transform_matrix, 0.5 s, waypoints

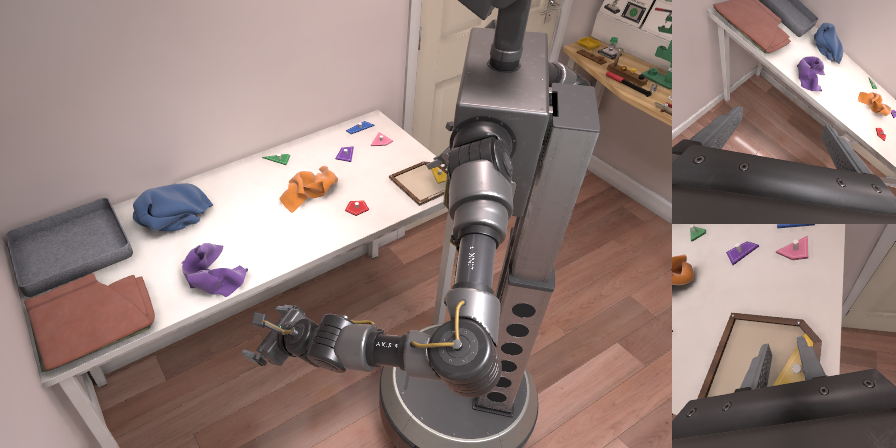R 200 -426 56, 65 -28 -71, -40 -91 0, 36. L 466 488 229, 67 -42 -61, -36 -90 23, 110. Base. Camera 98 1169 1255, 20 -70 -68, -97 -25 -3
right matrix: 0.647 -0.404 0.646 0.200 -0.287 -0.915 -0.284 -0.426 0.706 -0.001 -0.708 0.056; gripper: 0.036
left matrix: 0.653 -0.359 0.667 0.466 -0.066 -0.904 -0.422 0.488 0.754 0.232 -0.614 0.229; gripper: 0.110
base: 0.000 0.000 0.000

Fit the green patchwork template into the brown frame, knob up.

right matrix: 0.648 -0.352 0.675 0.393 -0.246 -0.936 -0.252 -0.417 0.721 -0.002 -0.693 0.077
left matrix: 0.654 -0.358 0.666 0.466 -0.066 -0.904 -0.422 0.488 0.754 0.232 -0.615 0.228
